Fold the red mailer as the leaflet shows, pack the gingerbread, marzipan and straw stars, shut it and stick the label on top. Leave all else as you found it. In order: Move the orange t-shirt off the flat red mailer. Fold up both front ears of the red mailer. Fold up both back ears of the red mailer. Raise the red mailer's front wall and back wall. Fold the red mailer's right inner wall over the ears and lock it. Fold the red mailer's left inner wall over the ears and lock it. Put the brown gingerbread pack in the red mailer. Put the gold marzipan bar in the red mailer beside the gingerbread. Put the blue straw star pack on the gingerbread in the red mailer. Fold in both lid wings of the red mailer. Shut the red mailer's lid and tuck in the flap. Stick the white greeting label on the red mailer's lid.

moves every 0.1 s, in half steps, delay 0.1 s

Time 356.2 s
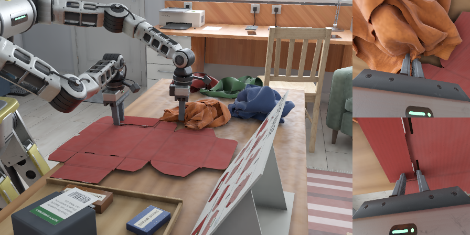C520 R445629590505600508471509405029e422580517 L500628595498600500493500400008e442543622

L528494504499494494500
R493526496 L528494504
L530494505500496493500
L531492504502494494500
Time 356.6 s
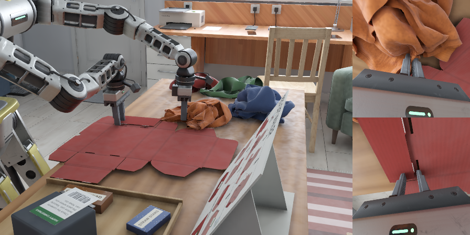C520 R445629590505600508471509405029e422580517 L502628595497600500496499400008e442545619

L531492504502494494500
L533492505500494493500
L534494506
L533492505500496493500
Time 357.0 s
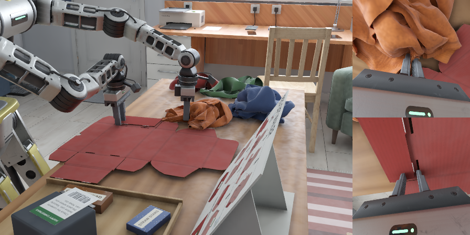C520 R446629590506600508470509405029e422580517 L504628595497600500500500400007e442546615

L527492506
hold
hold
hold
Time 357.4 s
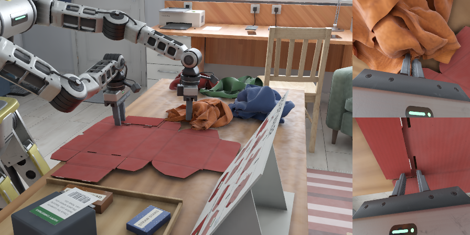C520 R446629590505600507471509405029e422580517 L506627595497600500501500400007e442548612

hold
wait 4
L499492504502504494500
L482490502502508494500
L470492502501510496500e493458558
